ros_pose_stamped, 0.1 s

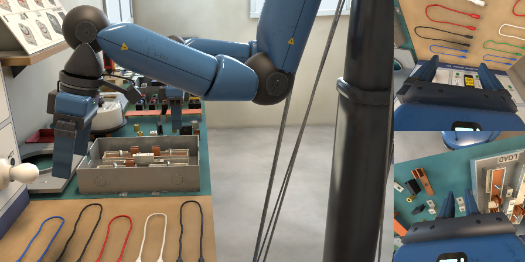R 364 -178 95, 0 0 -100, 1 100 0, 26. L 525 305 203, 24 5 -97, -1 100 5, 94. Base. Camera 303 926 475, 0 -94 -35, -100 1 -3
right_pose: {position: {x: 0.3642, y: -0.1781, z: 0.0949}, orientation: {x: 0.003, y: 1.000, z: 0.002, w: 0.000}}
right_gripper: {position: 0.0257}
left_pose: {position: {x: 0.5253, y: 0.3050, z: 0.2028}, orientation: {x: 0.000, y: 0.992, z: 0.025, w: 0.121}}
left_gripper: {position: 0.0940}
base: {forward: 0.0000, left: 0.0000, turn_left: 0.000}

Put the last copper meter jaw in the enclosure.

right_pose: {position: {x: 0.3398, y: -0.2241, z: 0.0846}, orientation: {x: 0.003, y: 1.000, z: -0.001, w: 0.000}}
left_pose: {position: {x: 0.5255, y: 0.3052, z: 0.2026}, orientation: {x: 0.000, y: 0.992, z: 0.025, w: 0.121}}
base: {forward: -0.0001, left: -0.0001, turn_left: 0.000}
